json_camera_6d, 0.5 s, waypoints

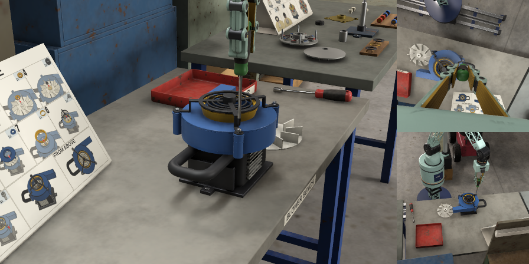R 80 -164 1067, -1 92 40, -38 37 -85, 30. Base. Camera 603, 0 -92 -40
{"arm": {"position": [0.080, -0.164, 1.067], "rotation": [0.924, 0.158, -0.349, -0.383, 0.368, -0.847], "gripper": 0.030}, "base": [0.000, 0.000, 0.000]}

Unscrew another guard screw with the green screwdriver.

{"arm": {"position": [0.081, -0.164, 1.066], "rotation": [0.343, 0.380, -0.859, -0.939, 0.133, -0.317], "gripper": 0.000}, "base": [0.000, 0.000, 0.000]}
